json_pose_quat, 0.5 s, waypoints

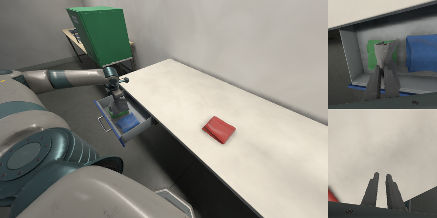R 527 -402 1002, 0 0 -100, -82 -58 0, 18. L 445 655 835, 11 37 -92, -25 -89 -39, 9. Base. Head 32 46. Camera 122 44 1366, 59 37 -72, 53 -85 0
{"right": {"position": [0.527, -0.402, 1.002], "rotation": [0.001, -0.888, 0.459, 0.001], "gripper": 0.018}, "left": {"position": [0.445, 0.655, 0.835], "rotation": [0.196, -0.971, 0.134, -0.027], "gripper": 0.009}, "base": [0.000, 0.000, 0.000], "head": [0.559, 0.802]}

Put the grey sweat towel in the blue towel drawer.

{"left": {"position": [0.415, 0.547, 0.752], "rotation": [0.223, -0.965, 0.131, -0.031], "gripper": 0.004}}
